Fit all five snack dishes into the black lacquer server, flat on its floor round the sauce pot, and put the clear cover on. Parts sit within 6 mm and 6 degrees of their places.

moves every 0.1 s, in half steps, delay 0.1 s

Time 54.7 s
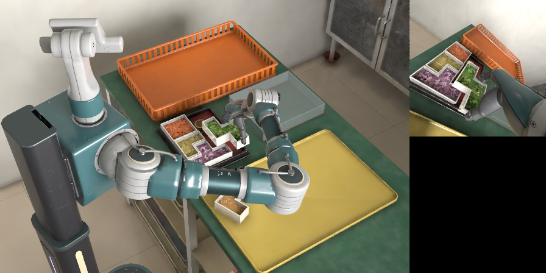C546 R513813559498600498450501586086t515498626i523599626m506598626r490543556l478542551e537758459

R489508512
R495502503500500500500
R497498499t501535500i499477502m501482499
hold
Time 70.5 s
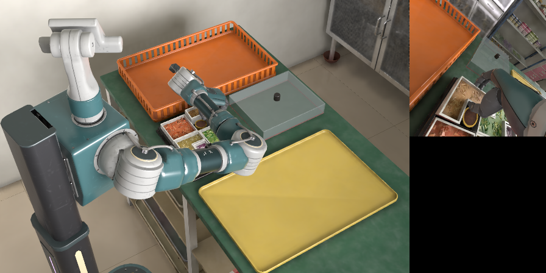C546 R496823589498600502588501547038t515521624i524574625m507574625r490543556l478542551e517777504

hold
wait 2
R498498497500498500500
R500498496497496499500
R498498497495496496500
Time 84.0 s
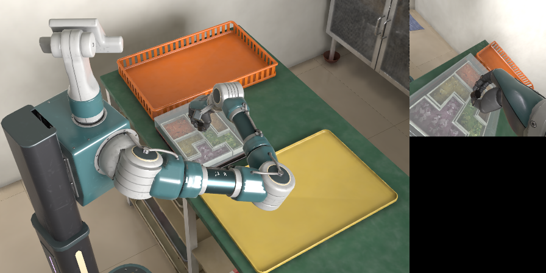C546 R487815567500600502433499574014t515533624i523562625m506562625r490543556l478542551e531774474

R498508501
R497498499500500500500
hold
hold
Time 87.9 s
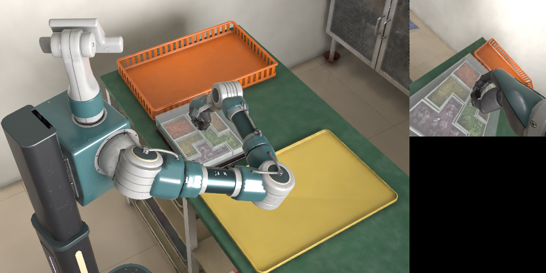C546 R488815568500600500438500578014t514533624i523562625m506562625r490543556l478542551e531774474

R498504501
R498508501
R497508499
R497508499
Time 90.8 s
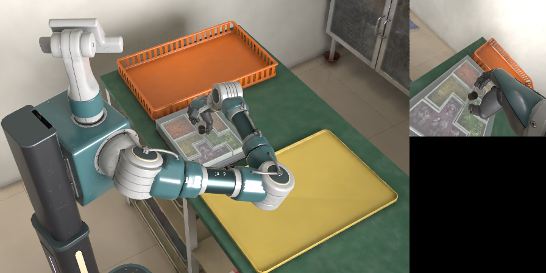C546 R488813568500600500438500578051t515514624i523580625m507580625r490541564l478540558e531775474

R485420465l501500501
R481424448
R478440440
R481456444l500499501
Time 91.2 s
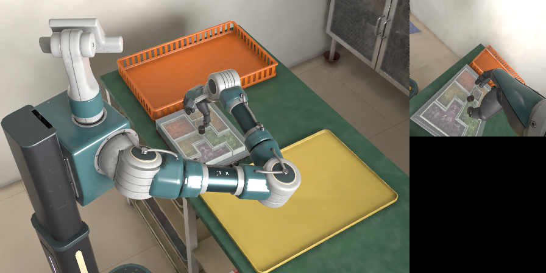C546 R485797559500600501438499578060t515509624i523584625m506584625r490540566l479540559e534768471

R485472458
R488482474
R492492488
hold
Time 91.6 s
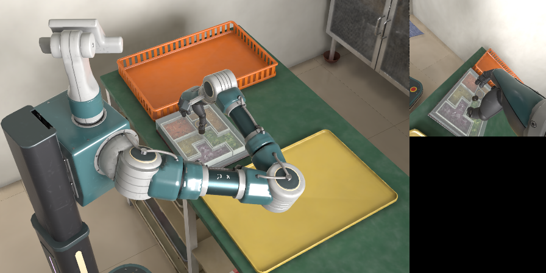C546 R483791551500600501438500578060t515509624i523584625m506584625r490540566l479539560e536765464

hold
hold
hold
hold
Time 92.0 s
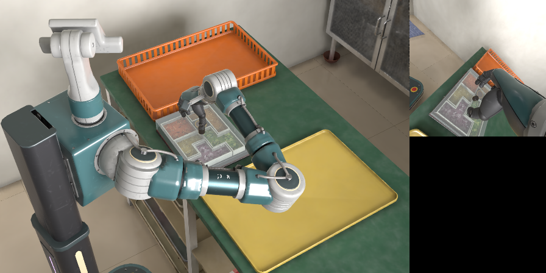C546 R483791551500600500438500578060t515509624i523584625m506584625r490540566l479539560e536764464

hold
hold
hold
hold
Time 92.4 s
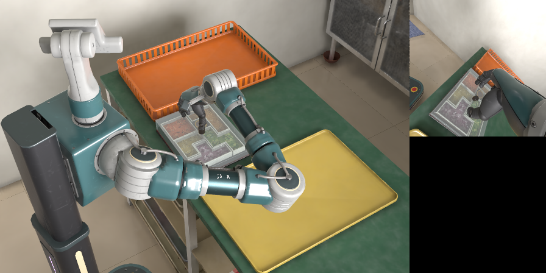C546 R483791551500600500438500578060t515509624i523584625m506584625r490540566l479539560e536764464

done
